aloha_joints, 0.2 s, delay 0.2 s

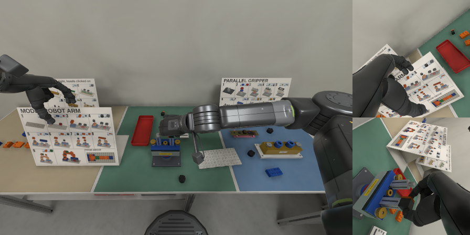R joints 90 32 -96 124 52 -51 8, 396 24 1054, 51 -1 -86, 3 100 0, 10, tips 15 30 124, 15 64 125, 6 45 63, -10 43 56, -22 42 51. L joints 69 82 -34 124 84 -92 38, 366 360 1215, 0 0 -100, -100 0 0, 76, tips 15 -1 124, 24 -92 125, 6 -92 125, -10 -40 66, -22 -39 59. Torso joints 377. Base. Head 0 45. Camera 73 2 1471, 71 0 -71, 0 -100 0
[1.204, 1.438, -0.593, 2.173, 1.462, -1.607, 0.671, 0.79, 0.015, -0.001, 0.124, 0.024, -0.092, 0.125, 0.006, -0.092, 0.125, -0.010, -0.040, 0.066, -0.022, -0.039, 0.059, 1.569, 0.565, -1.669, 2.171, 0.902, -0.893, 0.133, 0.10, 0.015, 0.030, 0.124, 0.015, 0.064, 0.125, 0.006, 0.045, 0.063, -0.010, 0.043, 0.056, -0.022, 0.042, 0.051, 0.377, 0.000, 0.000, 0.000, 0.001, 0.784]

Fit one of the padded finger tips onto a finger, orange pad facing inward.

[1.204, 1.438, -0.593, 2.173, 1.463, -1.607, 0.671, 0.80, 0.015, 0.000, 0.124, 0.024, -0.093, 0.125, 0.006, -0.092, 0.125, -0.010, -0.040, 0.065, -0.021, -0.039, 0.059, 1.568, 0.565, -1.669, 2.171, 0.899, -0.892, 0.134, 0.09, 0.014, 0.029, 0.124, 0.015, 0.064, 0.125, 0.006, 0.045, 0.063, -0.010, 0.043, 0.056, -0.022, 0.042, 0.051, 0.377, 0.000, 0.000, 0.000, 0.000, 0.784]
